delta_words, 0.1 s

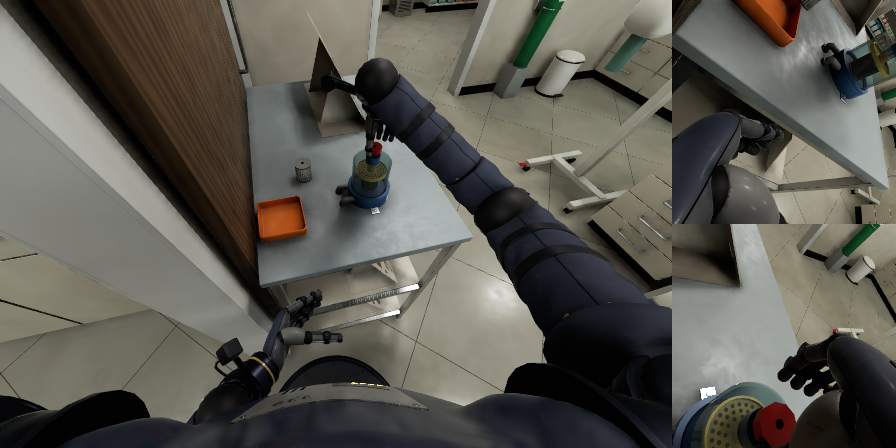R 102 399 530, 0 100 0, 46 0 89, 62, tips 17 7 124, 21 84 125, 4 85 125, -13 85 122, -28 87 109. L -21 518 137, 93 17 33, 37 -43 -82, 96, tips 15 12 123, 21 -106 124, 4 -106 125, -13 -107 122, -28 -104 102. Camera 573, 0 82 57, 100 0 0

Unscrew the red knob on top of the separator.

R left 7 near 12 tipaway 0 close 1t497501500i500500500m500500500r500500500l500500500 L away 1
